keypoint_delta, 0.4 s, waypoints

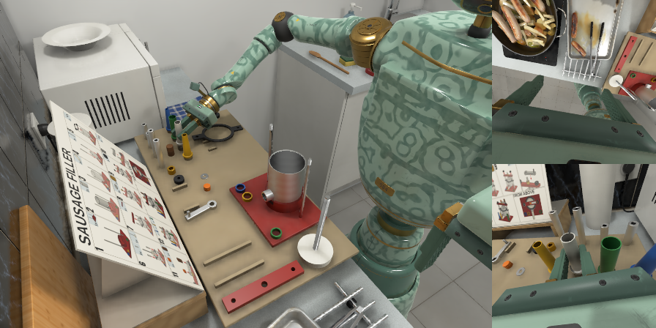R -219 608 817, -68 35 -64, -69 -1 72, 21. L 226 318 138, 0 100 0, -48 0 87, 110. Base. Camera 730, -1 67 74, 100 1 0

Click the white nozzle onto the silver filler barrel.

R500497500486500515515500485 L500500500 B500500500
